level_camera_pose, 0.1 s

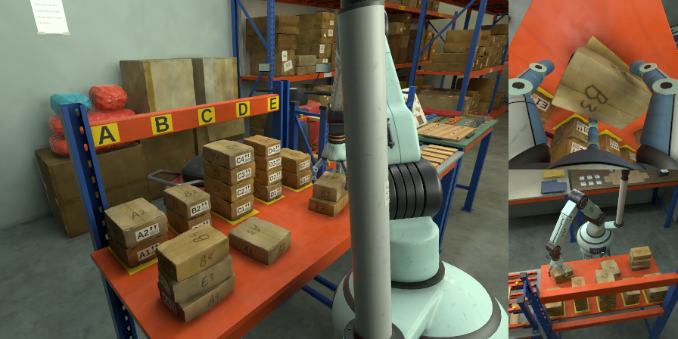R 284 454 1023, 1 100 -1, -48 0 -88, 120, tips 0 -70 147, 57 33 146, -59 34 146. Base. Camera 545, -1 37 93, 100 2 0
R571613506501600499452500412120t500500500i500500500m500500500 B500500500

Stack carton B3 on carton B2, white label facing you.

R571613506501600500452500412111t500503500i495497500m505497500
